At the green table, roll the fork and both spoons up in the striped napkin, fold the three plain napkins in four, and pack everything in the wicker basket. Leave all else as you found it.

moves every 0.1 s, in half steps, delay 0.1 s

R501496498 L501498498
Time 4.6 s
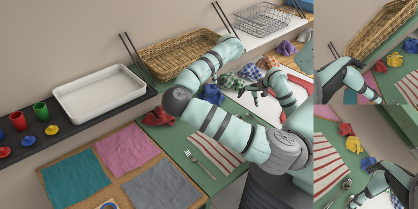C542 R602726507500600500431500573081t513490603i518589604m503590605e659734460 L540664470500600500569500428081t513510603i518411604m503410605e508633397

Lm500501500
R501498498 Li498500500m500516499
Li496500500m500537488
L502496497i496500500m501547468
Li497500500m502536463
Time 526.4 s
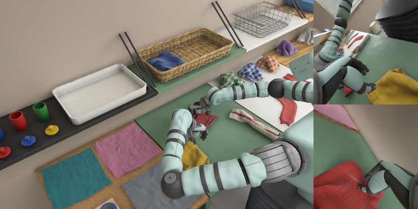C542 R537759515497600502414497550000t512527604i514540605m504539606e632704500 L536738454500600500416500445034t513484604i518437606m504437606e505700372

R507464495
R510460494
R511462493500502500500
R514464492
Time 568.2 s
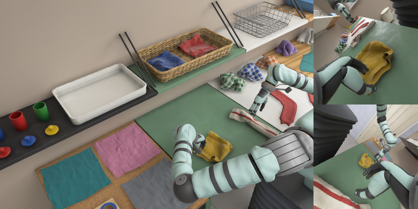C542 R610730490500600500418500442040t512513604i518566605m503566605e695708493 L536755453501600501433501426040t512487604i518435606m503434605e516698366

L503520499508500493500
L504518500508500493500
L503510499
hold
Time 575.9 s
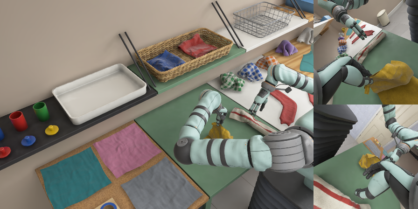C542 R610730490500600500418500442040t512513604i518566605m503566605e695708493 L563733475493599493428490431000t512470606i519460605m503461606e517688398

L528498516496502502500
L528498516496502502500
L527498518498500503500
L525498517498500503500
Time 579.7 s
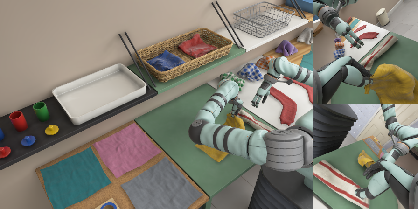C542 R617729504500600500418500442040t512513604i518566605m503566605e700704495 L583735491490599491427487433000t512470606i519460605m503461606e532689418

R500496500 L509516505
R500496500 L507514504
L503510502
L501504498
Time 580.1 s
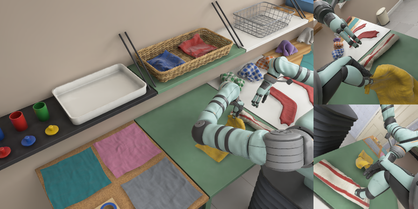C542 R617729505500600500418500442040t512513604i518566605m503566605e700703495 L585739493490599491427487433000t512470606i519460605m503461606e535691420

L501500498
hold
hold
hold
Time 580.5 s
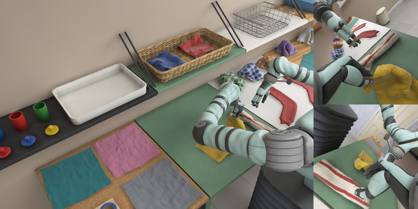C542 R617729505500600500418500442040t512513604i518566605m503566605e700703495 L586740493490599491427487433000t512470606i519460605m503461606e535691420

hold
R498496496
R495496497e489508498
hold
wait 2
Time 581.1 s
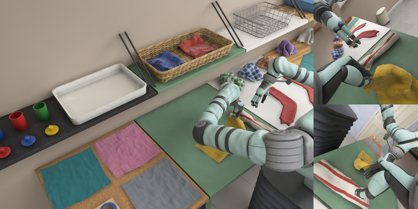C542 R616729505500600500418500442040t512513604i518566605m503566605e699704495 L586740493490599491427487433000t512470606i519460605m503461606e535691420

L499494495
L497488494501500498500
L492482491
L488478489504500498500
L485474487505500496500
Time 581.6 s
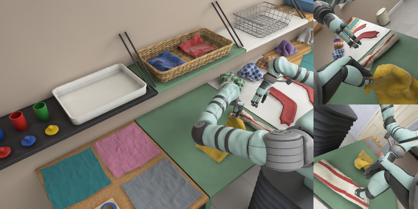C542 R616729505500600500418500442040t512513604i518566605m503566605e699704495 L584737492491599492427488433000t512470606i519460605m503461606e533691418

L481474485503500495500
L480476482503500495500
L479480481505500496500
L479482481506500494500
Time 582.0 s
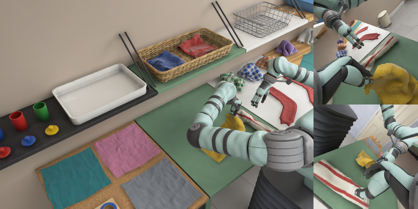C542 R616729505500600500418500442040t512513604i518566605m503566605e699704495 L581733490494600495426492433000t512470606i519460605m503461606e529690415

L477484480507500492500
L474486481507500492500e483514465
L471488479507500492500
L472490477507500492500
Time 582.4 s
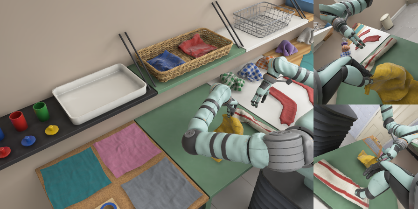C542 R616729505500600500418500442040t512513604i518566605m503566605e699704495 L575730485500600500426500433000t512470606i519460605m503461606e523692405

L474492478508500491500
L473496480508500491500
L473500480507500492500
L473502480507500492500
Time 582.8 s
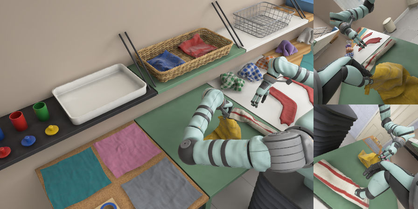C542 R616729505500600500418500442040t512513604i518566605m503566605e699704495 L570729482506600506426508433000t512470606i519460605m503461606e520694399

L473504480508500491500
L473508480508500491500
L474512481508500491500
L474512481508500491500
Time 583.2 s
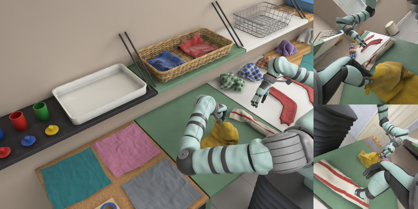C542 R616729505500600500418500442040t512513604i518566605m503566605e699704495 L563731477513598512427518434000t512470606i519460605m503461606e518698388

L476512482508500491500
L476514482508500493500
L478516483508500493500
L479518484507500492500
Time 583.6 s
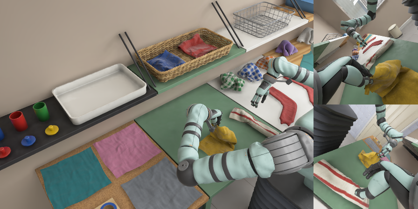C542 R616729505500600500418500442040t512513604i518566605m503566605e699704495 L558734474519597517429526435000t512470606i519460605m503461606e519700382

L479518484506500494500
L481520485506500494500
L481522485507500492500
L483524486507500492500
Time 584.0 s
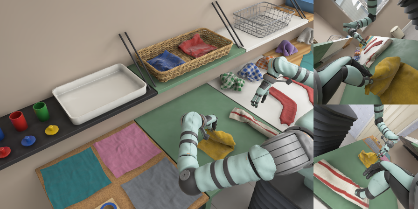C542 R616729505500600500418500442040t512513604i518566605m503566605e699704495 L553739471525594523430534437000t512469606i519460605m503461606e521705375

L483524486507500492500
L482524487507500492500
L484524488506500494500
L485524489506498494500
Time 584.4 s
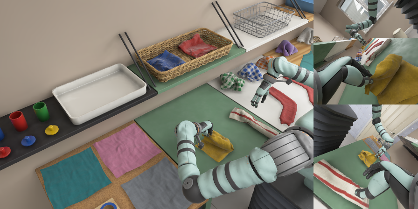C542 R616729505500600500418500442040t512513604i518566605m503566605e699704495 L549745468531591527433541439000t512469606i519460605m503461606e524710371

L486526488506498494500
L488526489506500494500
L492526491506500494500
L492524493505500496500
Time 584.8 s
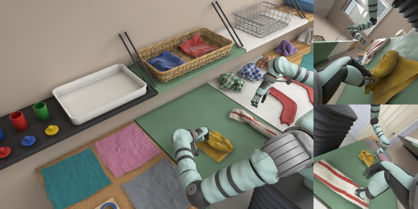C542 R616729505500600500418500442040t512513604i518566605m503566605e699704495 L547751466535588531435547440000t512469606i519460605m503461606e528714370

L496522495504500498500
L498514496504500498500
L499508497
hold
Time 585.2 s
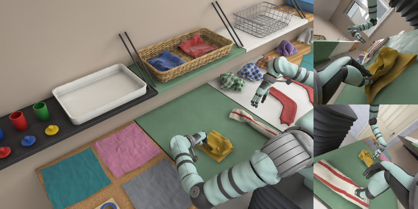C542 R616729505500600500418500442040t512513604i518566605m503566605e699704495 L546756465537586534436550442000t512469606i519460605m503461606e530715370

hold
hold
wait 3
L500496500
hold
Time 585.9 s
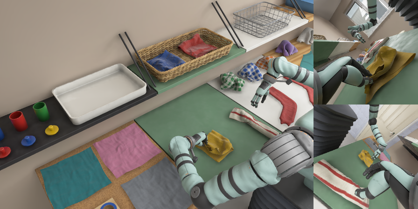C542 R616729505500600500418500442040t512513604i518566605m503566605e699704495 L545756465537586534436550442000t512469606i519460605m503461606e530716370

hold
hold
L500498496499500502500t502482494i498509496m501503498
L497498494498500503500t501494497i499498499m500493499
L495498493496500502500t500508499i500485501m501483500
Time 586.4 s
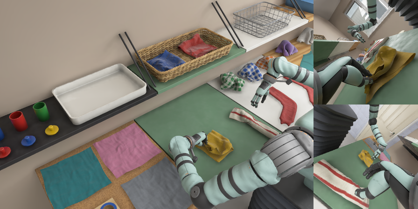C542 R616729505500600500418500442040t512513604i518566605m503566605e699704495 L545756465537587533436550441000t512469606i519459605m503460606e530715370

L497500494496500502500t500513499i500480501m500480500
Lt500515500i499481500m501484500
Lt500509500i499491500m500492500
Lt500503500
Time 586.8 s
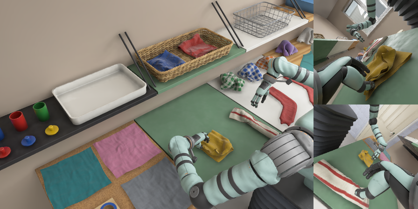C542 R616729505500600500418500442040t512513604i518566605m503566605e699704495 L544757464535588532435547440028t512481605i518440606m503440605e529715370

hold
Li500501500
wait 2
L499492497499500502500t500504500i500496500m500496500
L499486497498500503500
L501478498494502506500
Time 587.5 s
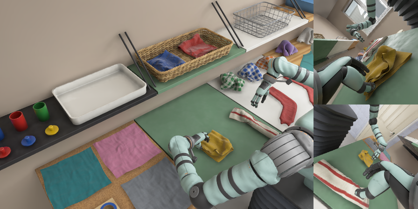C542 R616729505500600500418500442040t512513604i518566605m503566605e699704495 L544756464534589531435547440034t512484605i518437606m503437606e528714369

L501470498492502509500
R501498498 L501466498491502511500
L502464501490502510500
L506466501489502512500
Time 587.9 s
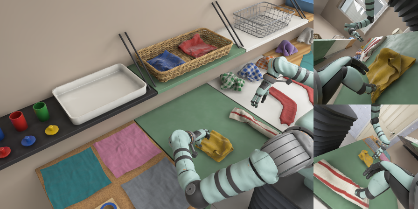C542 R616729505500600500418500442040t512513604i518566605m503566605e699704495 L544751464529592526431539439038t512486605i518435606m503435606e525710369

L510468503490504513500
L519470507490504513500
L527470509489504512500
L532474512489506512500
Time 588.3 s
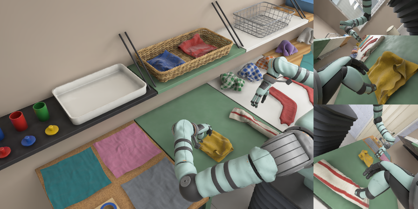C542 R616729504500600500418500442040t512513604i518566605m503566605e699704495 L547744465519597517426526437038t512486605i518435606m503435606e519702374

L534480513491506511500
L535486511492504509500
L533490510492502509500
L532494512493502508500
